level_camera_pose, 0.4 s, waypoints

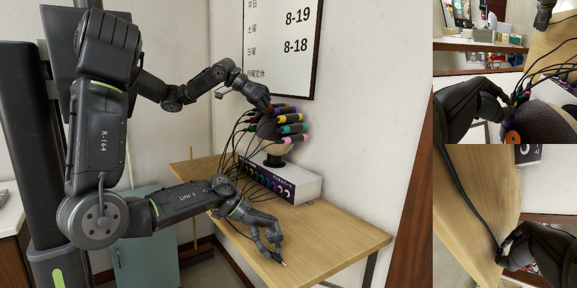R 130 430 488, 28 73 -62, 91 0 42, 8, tips 13 25 104, 13 54 105, 5 37 62, -8 33 55, -18 33 50. L 168 135 828, 61 73 30, -45 1 89, 0, tips 18 -32 104, 18 -44 105, 5 -37 54, -8 -36 48, -18 -35 44. Base. Camera 444, -1 29 96, 100 2 0
R533608372528573438591500542008t500500500i500500500m500500500r500500500l500500500 L542534457561573530455501589000t500500500i500500500m500500500r500500500l500500500 B500500500

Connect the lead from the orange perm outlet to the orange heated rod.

R533608372529573438590500543002t500501500i501493500 L539533456561573531454500589012t494511501i494487500m500501508r500501505l500502504
